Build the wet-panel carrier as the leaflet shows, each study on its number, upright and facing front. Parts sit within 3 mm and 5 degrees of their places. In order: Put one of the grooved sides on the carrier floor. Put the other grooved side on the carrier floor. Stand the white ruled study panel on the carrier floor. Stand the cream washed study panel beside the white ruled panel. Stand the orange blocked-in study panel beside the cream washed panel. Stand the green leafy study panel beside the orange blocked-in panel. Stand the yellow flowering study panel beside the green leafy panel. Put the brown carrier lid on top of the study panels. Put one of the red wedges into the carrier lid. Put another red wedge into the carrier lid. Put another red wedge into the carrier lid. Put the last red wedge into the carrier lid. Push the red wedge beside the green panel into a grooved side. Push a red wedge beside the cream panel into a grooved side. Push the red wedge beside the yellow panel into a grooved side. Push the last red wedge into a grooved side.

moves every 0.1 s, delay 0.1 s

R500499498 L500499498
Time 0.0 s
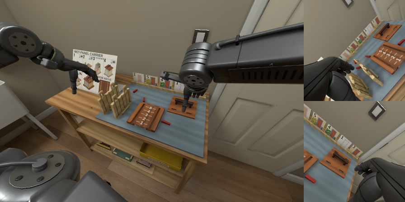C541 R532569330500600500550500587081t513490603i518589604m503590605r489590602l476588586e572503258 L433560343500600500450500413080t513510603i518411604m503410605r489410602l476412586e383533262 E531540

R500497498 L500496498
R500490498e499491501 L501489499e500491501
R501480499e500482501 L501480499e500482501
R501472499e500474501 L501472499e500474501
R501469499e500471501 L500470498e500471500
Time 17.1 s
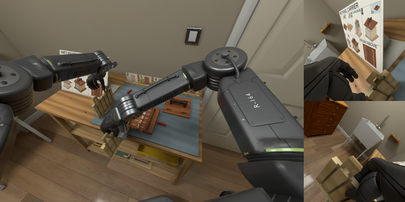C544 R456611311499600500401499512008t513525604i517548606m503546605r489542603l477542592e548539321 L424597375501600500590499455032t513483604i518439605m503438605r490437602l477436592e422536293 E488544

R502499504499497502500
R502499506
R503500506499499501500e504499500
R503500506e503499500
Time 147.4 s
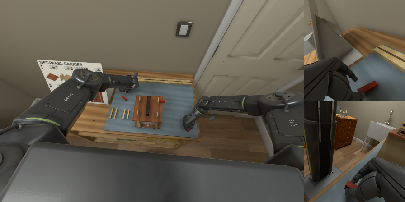C560 R555677300509591459403499477002t514528605i513548606m505537555r491536548l482535544e598580288 L448672375505596526599499484013t513479604i513443605m506464562r492466555l482468549e437581311 E505560

R499511499
R500508499t500505499i500495499
R499505499t500502499i500498499m500500499r500500499
R500502499t500499500i500501500l500500499
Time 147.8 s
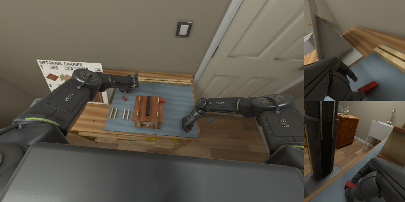C560 R555680300510591459403500476003t514528605i513549606m505537556r491535550l482534545e596583288 L448672375505596526599499484013t513479604i513443605m506464562r492466555l482468549e437581311 E505560

Rt500498500
Rt500498500i500502500
Rt500497500i500503500
Rt499494500i499508500m500500501r500500501l500500501
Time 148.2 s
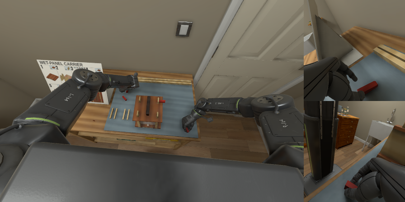C560 R555681300510591459403500476005t515526605i514550606m505537555r492535549l482534544e596583288 L448672375505596526599499484013t513479604i513443605m506464562r492466555l482468549e437581311 E505560

Rt498492499i499510499m500499503l501499502
Rt497492499i498510499m500499504r500500502l500499504
Ri499508499m500500504r500498503
Rt497496500m500500504r500498503l500500503
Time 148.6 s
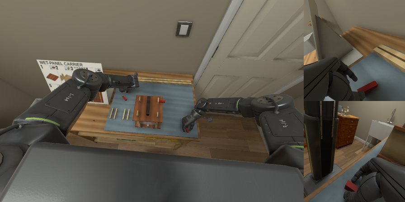C560 R555681300510591459403500476015t514520604i512559605m505536559r492534551l482533547e596583288 L448672375505596526599499484013t513479604i513443605m506464562r492466555l482468549e437581311 E505560

Rt498501500i500502500r500500504l501500503
Rt500506500i501495500m500500501r500501502l501500501
Rt500509499i501492500m500500497r500501499l501501498
Rm500500497l501500498
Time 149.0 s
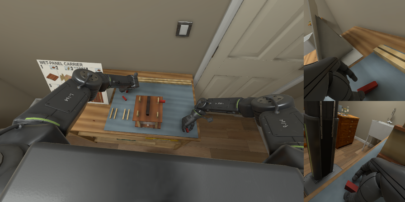C560 R556681300510591459403500476011t514523604i513557605m505537561r492534554l482533549e596583288 L448672375505596526599499484013t513479604i513443605m506464562r492466555l482468549e437581311 E505560

Rt499506499i500495499m500500497r500500498l500500498
Rm500500497r500500498l500500498
R499494499t500499500i500499500
R499485499t499493501i499504501m500500502r500500502l500499502
